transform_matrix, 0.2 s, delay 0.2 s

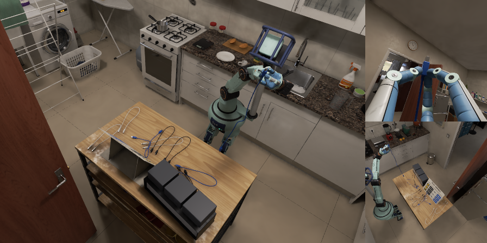R 462 344 877, 75 -30 58, -29 -95 -12, 7, tips 0 -17 146, 7 6 146, -4 7 143. Base. Camera 1502 632 1574, -57 -40 -72, -62 78 6
matrix: -0.590 -0.288 0.755 0.462 0.081 -0.951 -0.300 0.344 0.804 -0.115 0.584 0.877; gripper: 0.007; thumb: 0.000 -0.017 0.146; index: 0.007 0.006 0.146; middle: -0.004 0.007 0.143
base: 0.000 0.000 0.000

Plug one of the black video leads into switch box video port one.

matrix: -0.590 -0.288 0.754 0.462 0.081 -0.951 -0.300 0.344 0.804 -0.115 0.584 0.877; gripper: 0.000; thumb: 0.001 0.001 0.137; index: -0.008 -0.005 0.134; middle: 0.009 -0.004 0.133
